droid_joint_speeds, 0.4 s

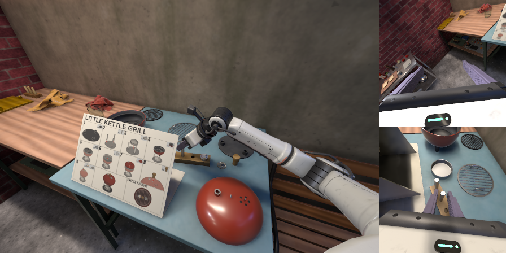R joints 42 46 -38 100 -128 68 12, 613 -240 87, 59 25 -77, 39 -92 0, 30. L joints 155 -6 55 130 -106 -97 38, 188 527 435, 80 33 -50, 15 -92 -37, 128. Torso joints 378. Base. Head -27 34. Camera 149 -40 526, 74 -38 -56, -45 -89 0

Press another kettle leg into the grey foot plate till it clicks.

[0.00, 0.00, 0.00, 0.00, 0.00, 0.00, 0.00, 1.00, 0.00, 0.00, 0.00, 0.00, 0.00, 0.00, 0.00, 0.00, 0.000, 0.000, 0.000, 0.000, 0.00, 0.00]
